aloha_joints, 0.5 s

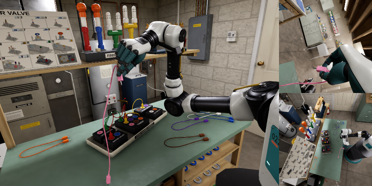R joints 66 36 123 93 -97 -24, 454 -172 446, 58 28 -77, 4 93 37, 2, tips 14 36 125, 16 60 126, 7 45 64, -10 43 57, -22 42 51. Torso joints 326. Base. Camera 284 299 547, 23 -92 -32, -97 -22 -6
[1.158, 0.636, 2.150, 1.620, -1.696, -0.414, 0.02, 0.014, 0.036, 0.125, 0.016, 0.060, 0.126, 0.007, 0.045, 0.064, -0.010, 0.043, 0.057, -0.022, 0.042, 0.051, 0.326, 0.000, 0.000, 0.000]

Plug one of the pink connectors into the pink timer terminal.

[1.118, 0.659, 2.165, 1.620, -1.675, -0.421, 0.00, 0.015, 0.044, 0.123, 0.017, 0.052, 0.123, 0.007, 0.045, 0.064, -0.010, 0.043, 0.057, -0.021, 0.041, 0.052, 0.326, 0.000, 0.000, 0.000]
